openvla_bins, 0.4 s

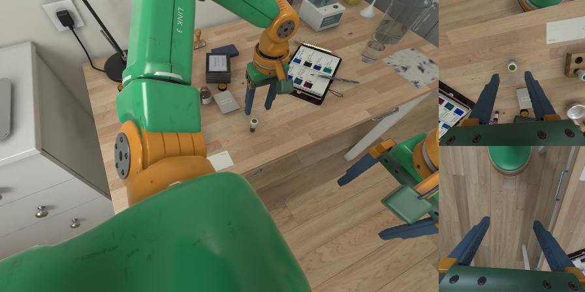R 227 91 335, 0 51 86, -42 -78 46, 80. L 101 -101 567, -1 50 87, -95 27 -16, 46. Camera 548, 0 -51 -86

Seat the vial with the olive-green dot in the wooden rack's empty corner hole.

128 128 128 128 128 128 255 127 141 152 128 127 126 147
